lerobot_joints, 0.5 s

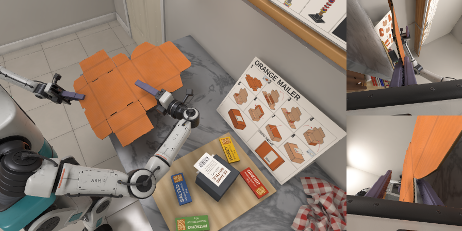R joints 52 41 -47 63 -37 81 -14, 538 -133 964, -4 99 -9, 26 -8 -96, 71. L joints 27 64 -79 111 30 45 -93, 360 74 893, 36 -91 22, -33 10 94, 3. Torso joints 315. Base. Camera 148 -666 1694, 42 39 -82, 67 -74 0
{"right_j1.pos": 51.6, "right_j2.pos": 40.7, "right_j3.pos": -46.7, "right_j4.pos": 63.0, "right_j5.pos": -37.5, "right_j6.pos": 80.9, "right_j7.pos": -14.2, "right_grip.pos": 55, "left_j1.pos": 26.9, "left_j2.pos": 64.2, "left_j3.pos": -79.4, "left_j4.pos": 111.3, "left_j5.pos": 29.7, "left_j6.pos": 44.7, "left_j7.pos": -93.1, "left_grip.pos": 2, "t1.pos": 315.3, "forward.pos": 0.0, "left.pos": 0.0, "turn_left.pos": 0.0}

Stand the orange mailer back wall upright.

{"right_j1.pos": 51.6, "right_j2.pos": 40.7, "right_j3.pos": -46.7, "right_j4.pos": 63.0, "right_j5.pos": -37.5, "right_j6.pos": 80.9, "right_j7.pos": -14.2, "right_grip.pos": 0, "left_j1.pos": 26.8, "left_j2.pos": 64.0, "left_j3.pos": -79.4, "left_j4.pos": 111.1, "left_j5.pos": 29.6, "left_j6.pos": 45.1, "left_j7.pos": -93.3, "left_grip.pos": 0, "t1.pos": 315.4, "forward.pos": 0.0, "left.pos": -0.1, "turn_left.pos": 0.0}
